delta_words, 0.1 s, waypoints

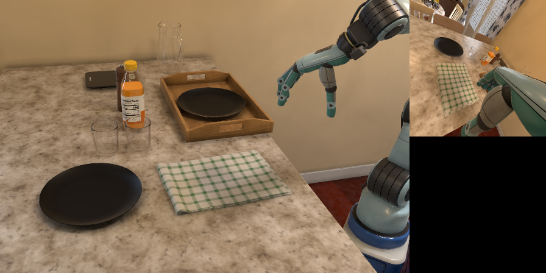R 268 431 901, 0 100 0, -88 0 48, 105, tips 18 -6 148, 25 116 150, 5 118 149, -15 118 145, -34 119 125. Camera 693, 2 51 86, 100 -4 0

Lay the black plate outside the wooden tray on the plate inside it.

R left 85 down 6 near 18 tipaway 1 ccw 6 tipleft 2 close 25t500513500i500487500m500485500r500486500l500491504
